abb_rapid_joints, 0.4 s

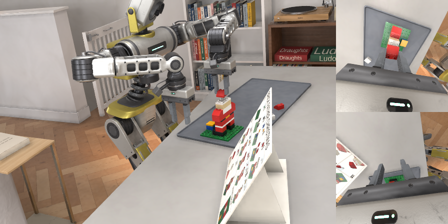R joints 114 58 -112 112 -80 84 -41, 409 -257 152, 1 0 -100, -100 -3 -1, 46. L joints 105 4 -97 77 106 -89 -12, 446 -42 187, 0 1 -100, -99 -10 0, 30. Torso joints 352. Base. Camera 1234 -1235 717, -62 69 -38, 77 62 -13
T_ROB_R: MoveAbsJ [113.8,58.4,-112.3,112.0,-79.6,83.6,-41.3], vmax, fine, tool0;
T_ROB_R: g_MoveTo 45.7;
T_ROB_L: MoveAbsJ [104.9,4.2,-96.6,77.2,105.8,-88.5,-12.3], vmax, fine, tool0;
T_ROB_L: g_MoveTo 30.4;
Set_torso [352.0];
Set_base [0.0,0.0,0.0];

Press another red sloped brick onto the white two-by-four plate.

T_ROB_L: MoveAbsJ [103.2,3.3,-96.8,76.8,104.5,-87.4,-15.1], vmax, fine, tool0;
T_ROB_L: g_MoveTo 0.3;
Set_base [0.0,0.1,0.0];
